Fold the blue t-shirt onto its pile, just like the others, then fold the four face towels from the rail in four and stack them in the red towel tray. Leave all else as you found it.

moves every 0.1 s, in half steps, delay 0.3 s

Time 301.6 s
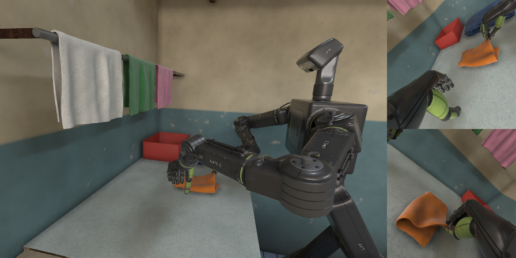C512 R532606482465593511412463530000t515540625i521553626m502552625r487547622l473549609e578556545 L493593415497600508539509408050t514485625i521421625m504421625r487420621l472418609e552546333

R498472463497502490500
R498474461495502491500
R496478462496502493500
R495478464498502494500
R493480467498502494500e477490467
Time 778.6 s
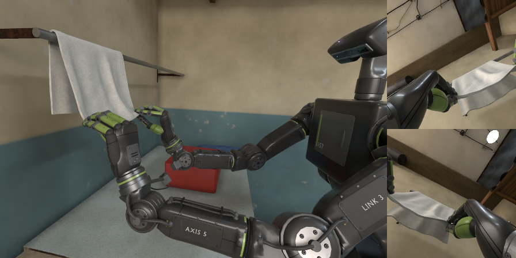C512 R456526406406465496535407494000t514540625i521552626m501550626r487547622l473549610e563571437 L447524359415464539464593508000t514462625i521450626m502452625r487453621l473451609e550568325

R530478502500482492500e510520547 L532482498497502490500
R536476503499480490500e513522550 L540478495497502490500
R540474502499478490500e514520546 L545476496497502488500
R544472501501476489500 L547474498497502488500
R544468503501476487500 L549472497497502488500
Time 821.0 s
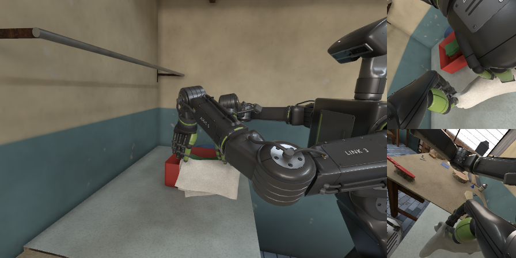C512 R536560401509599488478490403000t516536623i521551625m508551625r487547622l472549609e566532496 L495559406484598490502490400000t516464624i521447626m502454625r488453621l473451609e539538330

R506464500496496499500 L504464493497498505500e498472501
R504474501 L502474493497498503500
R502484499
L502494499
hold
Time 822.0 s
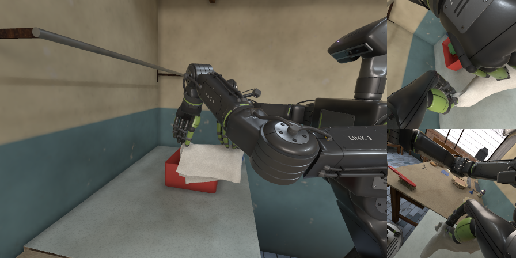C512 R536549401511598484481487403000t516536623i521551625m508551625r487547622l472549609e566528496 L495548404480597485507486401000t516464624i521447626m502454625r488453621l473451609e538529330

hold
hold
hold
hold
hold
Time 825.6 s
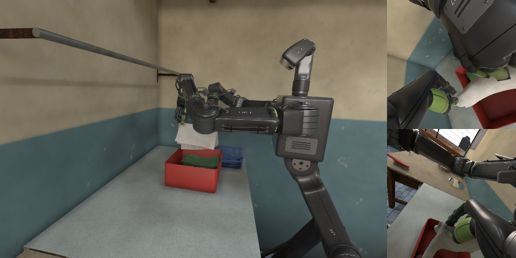C512 R527549484507598482459486410000t515536623i521551625m509551625r487547622l472549609e577528570 L487548496477597490484486402000t517464624i521447626m503454625r488453621l473451609e512530414

hold
hold
hold
hold
hold
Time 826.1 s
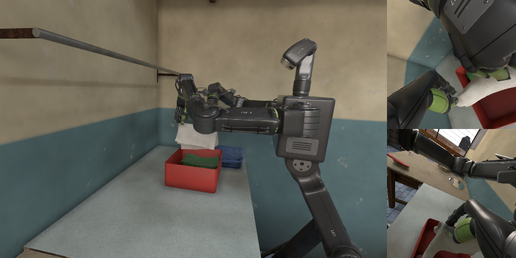C512 R526549485507598482459486410000t515536623i521551625m509551625r487547622l472549609e578528571 L487549498477597490484486402000t517464624i521447626m503454625r488453621l473451609e512530415

hold
hold
hold
hold
hold
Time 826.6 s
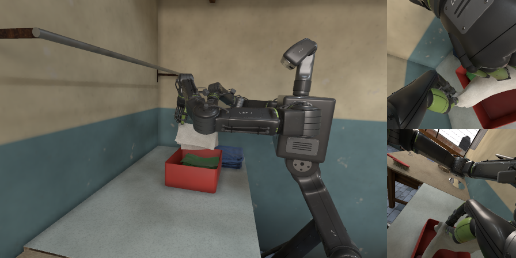C512 R526549485507598482459486410000t515536623i521551625m509551625r487547622l472549609e577528571 L487548497477597490484486402000t517464624i521447626m503454625r488453621l473451609e512530415

hold
hold
hold
hold
hold
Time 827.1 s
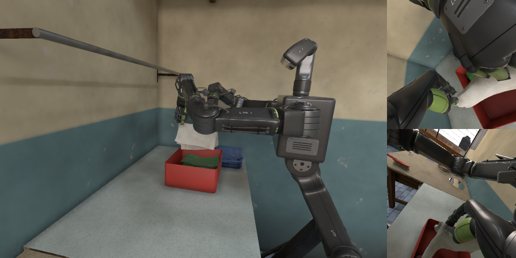C512 R527549485507598482459486410000t515536623i521551625m509551625r487547622l472549609e577528571 L487548497477597490484486402000t517464624i521447626m503454625r488453621l473451609e512530415

hold
hold
hold
hold
hold
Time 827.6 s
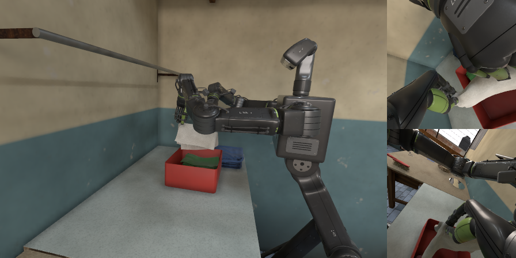C512 R527549485507598482459486410000t515536623i521551625m509551625r487547622l472549609e577528571 L487548497477597490484486402000t517464624i521447626m503454625r488453621l473451609e512530415

hold
hold
hold
hold
hold
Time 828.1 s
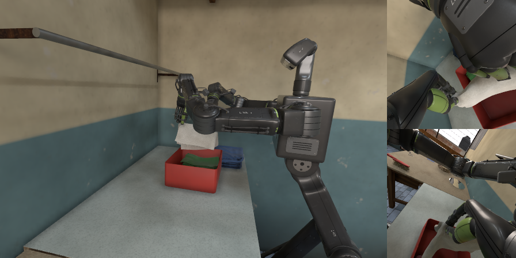C512 R527549485507598482459486410000t515536623i521551625m509551625r487547622l472549609e577528571 L487548497477597490484486402000t517464624i521447626m503454625r488453621l473451609e512530415

hold
hold
R501502498498500501500 L501502498498500501500
R501506498496500501500 L501506498496500501500
R501514498495500503500 L501514496494500502500
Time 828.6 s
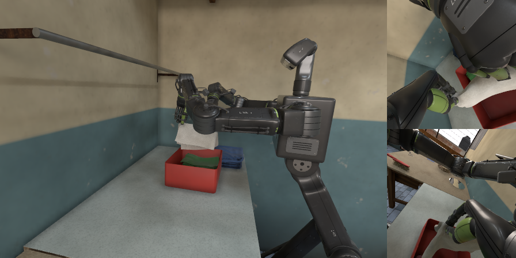C512 R527549485507598482459486410000t515536623i521551625m509551625r487547622l472549609e577528571 L487548497477597490484486402000t517464624i521447626m503454625r488453621l473451609e512530415

R501520498493500504500m496489494 L501520496492500502500
R501526498491500505500 L501526496490500501500
R501528496491500505500m498488494 L499530496490500501500
R503530497491500505500t505534483 L499532498490500503500
R504532499491500505500i497479490 L502532499490500503500
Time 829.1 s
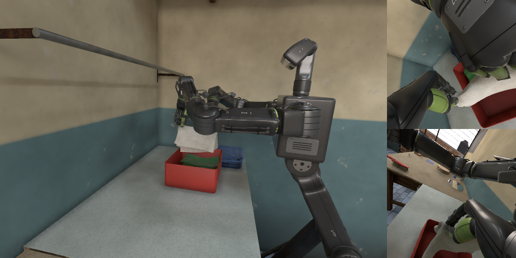C512 R526554484504597476460480411000t514537623i521551625m503551625r487547622l472549609e580533572 L487553497477596484484480403000t517464624i521447626m503454625r488453621l473451609e512531416

R502532499491500505500t505535483 L504532499490500503500
R502532499493500504500i497478490 L502532499490500503500
R504534501493502504500m503489495 L502532499490500503500t503464482
R504534501492500502500t505535482i496477489 L502532501492500502500
R503530503494500502500t505536482m503488495 L505530503494502502500
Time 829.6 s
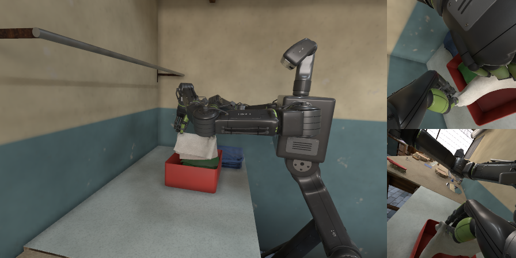C512 R526563484501595468461471413000t515537624i522551626m502550625r488547622l472549609e584542574 L487563496475594475485471406000t517464624i521447626m503454625r488453621l473451609e513533418

R503528505497500503500m503488494 L505528505496502501500
R507528511e516512506 L505526511498500501500
R509526516500500500500e519508507 L507524517
R510522520 L510522520
R510518522503500497500 L510518522
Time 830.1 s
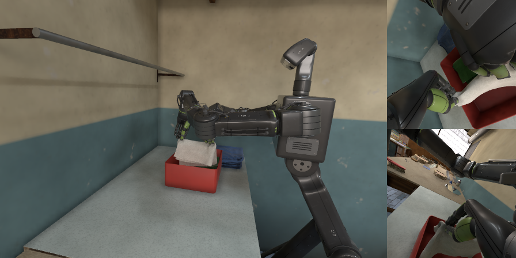C512 R527572486498593463462466414000t517537624i522551626m509550627r488547622l472549609e589548575 L487572499474592470485466407000t517464624i521447626m503454625r488453621l473451609e514537421

R510514522 L508514523502500499500
R511512524506500498500 L509512525
R511510524 L511508524
R510506522503500497500 L510504522
R509502518 L507502517
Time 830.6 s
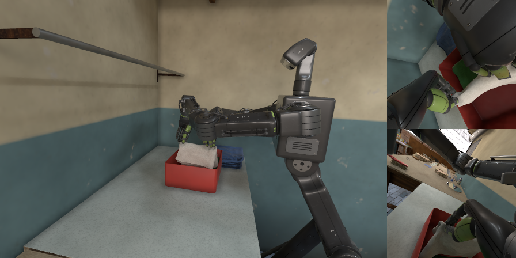C512 R529577493500594466461468414000t517537624i522551626m509550627r488547622l472549609e594549578 L489577505474592471485467407000t517464624i521447626m503454625r488453621l473451609e515539427

R506500513502500499500 L506500513502500501500
R503500505 L503498505
R502498499502500499500 L502498499
hold
hold
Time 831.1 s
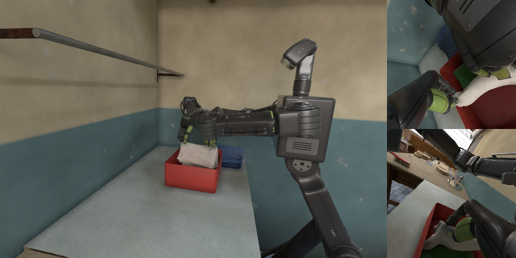C512 R530578498500595467461470413000t517537624i522551626m508550627r488547622l472549609e597549579 L491578510474592472485467407000t517464624i521447626m503454625r488453621l473451609e517539431

hold
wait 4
R504502499502500499500 L502500501
R505504505504500499500 L503504505502500499500
R506508513505500497500 L507508511504500499500
R507510517507500496500 L508510514506500498500
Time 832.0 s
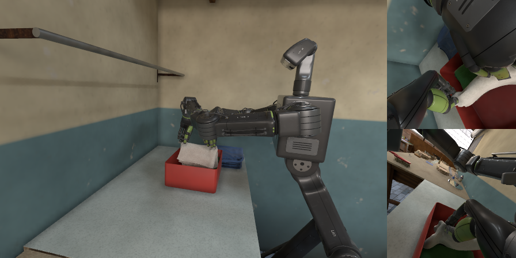C512 R530578498501595468461471413000t517537624i522551626m508550627r488547622l472549609e597549579 L491578510474592472485467407000t517464624i521447626m503454625r488453621l473451609e517539431

R509512518509500495500t503537481 L509512518506500498500
R509514518509500495500 L510514520506500498500
R508516521509502495500 L511514520508500500500
R508516521509502495500 L510514520508500500500
R507516519509500495500 L509516518508500498500
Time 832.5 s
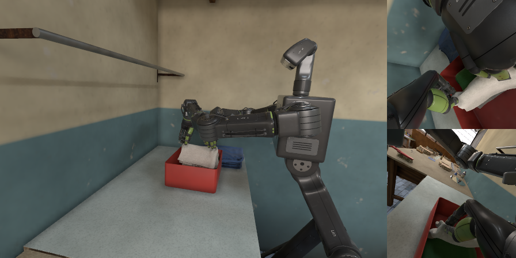C512 R532582503504597475460478411000t517536624i522551626m508550627r488547622l472549609e599548580 L493582516475594476484472405000t517464624i521447626m503454625r488453621l473451609e518542434

R507516519511500495500 L507516519508500498500e506506507
R507516519511500495500e499490502 L507516519510500499500
R507516519511500495500 L507516517512500499500
R507518517511500495500 L509518516512500499500
R507518517513500494500 L507518517512500499500
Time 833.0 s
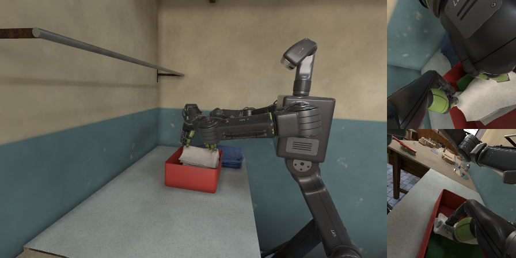C512 R534587510508598483459488410000t517536624i522551626m508550627r488547622l472549609e600546581 L495587522477596484484480403000t517464624i521447626m503454625r488453621l473451609e519545435

R508518514511500495500 L506516515512500499500
R506516513510500497500 L507516511510500497500
R505512509508500498500 L505512509508500498500
R503506505505500497500 L504508507506500500500
R502502501 L502502501504500501500
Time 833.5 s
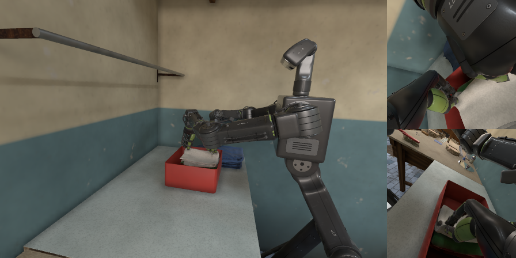C512 R535593515512599493458499409000t517536624i522551626m508550627r488547622l472549609e600546581 L496592527478597494484490402000t517464624i521447626m503454625r488453621l473451609e521550435

R502500499502500499500
hold
hold
hold
hold
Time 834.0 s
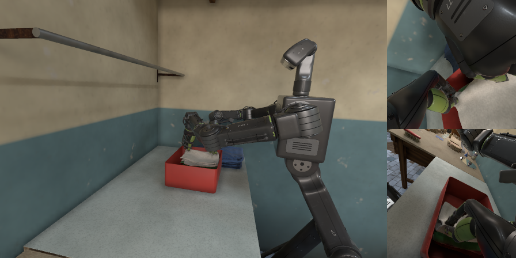C512 R535594517514599496459502409000t517536624i522551626m508550627r488547622l472549609e600546581 L497594529478598496484493402000t517463624i521447626m503454625r488453621l473451609e521552435

L501498498
L501500498
R501500498
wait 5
R502500499 L502500501
R501502502 L501502504
R501504504 L501504504
R501504504 L501504504
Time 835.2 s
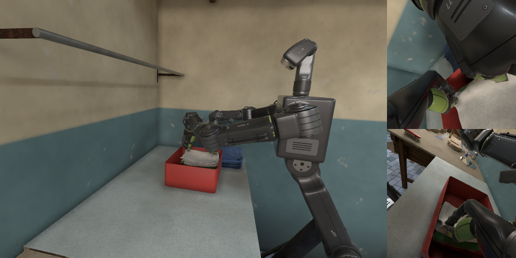C512 R535594517513599496459502409000t517536624i522551626m508550627r488547622l472549609e600546581 L497594529478598496484493402000t517463624i521447626m503454625r488453621l473451609e521552435

R502502501
hold
hold
R501498498500498500500t503537482 L501498498502498499500t503466484
Rt501527488i498487494m496494495r499505500l499505501 Lt501475489i499515494m502502497r499495501l499495501
